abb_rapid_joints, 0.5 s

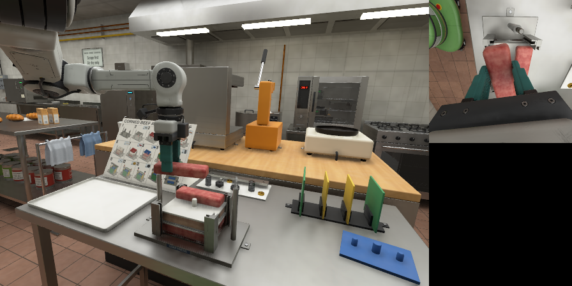R joints -65 75 100 129 -72 -92 10, 626 -4 209, 0 1 -100, 97 25 0, 42. Torso joints 585. Base. Camera 159 -352 400, 88 41 -22, 43 -90 3
MoveAbsJ [-64.5,75.3,100.1,129.3,-72.1,-92.0,10.0], vmax, fine, tool0;
g_MoveTo 42.3;
Set_torso [584.9];
Set_base [0.0,0.0,0.0];

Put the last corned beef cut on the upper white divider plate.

MoveAbsJ [-60.4,71.1,108.8,124.9,-64.0,-86.2,18.7], vmax, fine, tool0;
g_MoveTo 32.6;
